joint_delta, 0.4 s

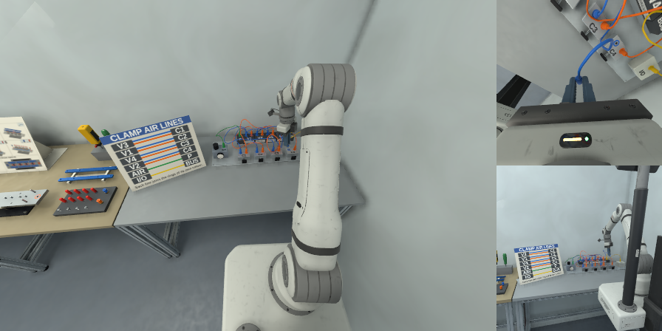R joints 4 37 89 -11 61 -50, 626 -74 195, -11 -16 -98, 78 -62 1, 12. Torso joints 528. Base. Camera 1 147 755, 65 -3 -76, -4 -100 0

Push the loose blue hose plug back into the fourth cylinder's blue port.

R565480457638471465488
